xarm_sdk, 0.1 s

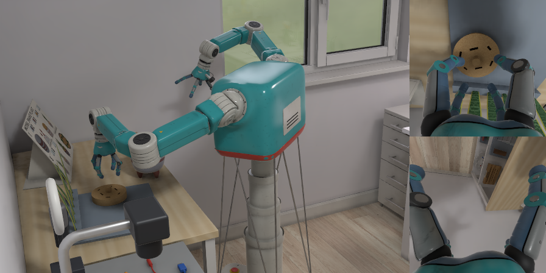R 418 -195 256, 36 9 -93, 89 27 37, 126, tips 0 -94 107, 94 0 109, 0 95 109, -95 0 109. L 439 448 124, 1 1 -100, -99 -12 -1, 67, tips 0 45 123, 39 0 124, 0 -35 123, -37 0 124. Base. Camera -778 1820 920, 47 -81 -35, -88 -48 -5
right.set_servo_cartesian([418.0, -195.0, 256.3, 158.5, 0.9, 106.6])
right.set_gripper_position(850)
right.move_thumb(0.0, -94.4, 107.5)
right.move_index(94.0, 0.0, 109.4)
right.move_middle(0.0, 95.4, 108.7)
right.move_ring(-95.4, 0.0, 108.7)
left.set_servo_cartesian([439.3, 447.6, 124.2, -179.6, 0.4, -83.1])
left.set_gripper_position(454)
left.move_thumb(0.0, 45.4, 123.4)
left.move_index(38.9, 0.0, 123.8)
left.move_middle(0.0, -35.4, 123.4)
left.move_ring(-37.0, 0.0, 123.5)
base.move(0.0, 0.0, 0.0)

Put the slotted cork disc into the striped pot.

right.set_servo_cartesian([418.0, -195.0, 256.1, 158.5, 0.9, 106.6])
right.move_thumb(0.0, -94.9, 107.6)
right.move_index(95.4, 0.0, 108.4)
right.move_middle(0.0, 94.9, 108.8)
right.move_ring(-94.9, 0.0, 108.3)
left.set_servo_cartesian([439.5, 448.4, 112.8, -179.3, 0.5, -83.1])
left.set_gripper_position(367)
left.move_thumb(0.0, 34.4, 123.5)
left.move_index(32.9, 0.0, 123.8)
left.move_middle(0.0, -30.4, 123.4)
left.move_ring(-31.0, 0.0, 123.5)
base.move(0.2, 0.0, 0.0)
